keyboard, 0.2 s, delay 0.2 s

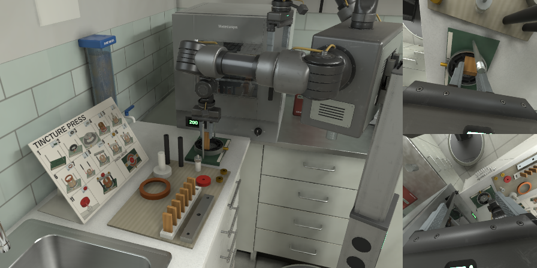R 271 264 1187, 0 100 0, -60 0 -80, 110. L 20 635 1222, 0 100 0, -95 0 30, 27. Base. Camera 1650, 0 46 89, 100 0 0

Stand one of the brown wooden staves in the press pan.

L> f1 x26
